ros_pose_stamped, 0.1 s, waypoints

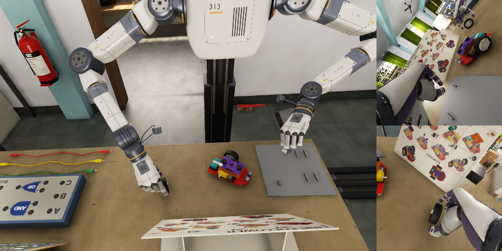R 481 -254 39, -10 28 -95, 94 35 0, 52, tips 15 1 124, 15 92 125, 6 43 74, -10 40 66, -21 40 59. L 400 201 106, 48 -4 -88, -61 71 -36, 0, tips 15 -37 124, 16 -57 126, 6 -44 74, -10 -41 66, -21 -39 60. Base. Camera 932 -108 771, -72 -5 -70, -1 100 -7
right_pose: {position: {x: 0.4811, y: -0.2540, z: 0.0388}, orientation: {x: -0.563, y: -0.812, z: -0.086, w: 0.124}}
right_gripper: {position: 0.0517}
right_thumb: {thumb_x: 0.0148, thumb_y: 0.0011, thumb_z: 0.1242}
right_index: {index_x: 0.0150, index_y: 0.0922, index_z: 0.1253}
right_middle: {middle_x: 0.0062, middle_y: 0.0434, middle_z: 0.0740}
right_ring: {ring_x: -0.0098, ring_y: 0.0398, ring_z: 0.0658}
right_little: {little_x: -0.0215, little_y: 0.0395, little_z: 0.0595}
left_pose: {position: {x: 0.3997, y: 0.2008, z: 0.1063}, orientation: {x: -0.366, y: 0.897, z: -0.111, w: 0.220}}
left_gripper: {position: 0.0000}
left_thumb: {thumb_x: 0.0152, thumb_y: -0.0369, thumb_z: 0.1244}
left_index: {index_x: 0.0159, index_y: -0.0569, index_z: 0.1257}
left_middle: {middle_x: 0.0063, middle_y: -0.0437, middle_z: 0.0739}
left_ring: {ring_x: -0.0098, ring_y: -0.0406, ring_z: 0.0661}
left_little: {little_x: -0.0209, little_y: -0.0393, little_z: 0.0598}
base: {forward: 0.0000, left: 0.0000, turn_left: 0.000}

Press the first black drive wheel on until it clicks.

right_pose: {position: {x: 0.4818, y: -0.2563, z: 0.0357}, orientation: {x: -0.559, y: -0.805, z: -0.115, w: 0.164}}
right_gripper: {position: 0.0528}
right_thumb: {thumb_x: 0.0148, thumb_y: 0.0012, thumb_z: 0.1243}
right_index: {index_x: 0.0150, index_y: 0.0928, index_z: 0.1253}
right_middle: {middle_x: 0.0062, middle_y: 0.0438, middle_z: 0.0738}
right_ring: {ring_x: -0.0098, ring_y: 0.0397, ring_z: 0.0649}
right_little: {little_x: -0.0213, little_y: 0.0395, little_z: 0.0596}
left_pose: {position: {x: 0.4000, y: 0.2004, z: 0.1055}, orientation: {x: -0.369, y: 0.898, z: -0.110, w: 0.215}}
left_gripper: {position: 0.0008}
left_thumb: {thumb_x: 0.0155, thumb_y: -0.0366, thumb_z: 0.1244}
left_index: {index_x: 0.0158, index_y: -0.0570, index_z: 0.1258}
left_middle: {middle_x: 0.0063, middle_y: -0.0436, middle_z: 0.0739}
left_ring: {ring_x: -0.0099, ring_y: -0.0402, ring_z: 0.0658}
left_little: {little_x: -0.0214, little_y: -0.0385, little_z: 0.0593}
base: {forward: 0.0000, left: 0.0006, turn_left: 0.000}
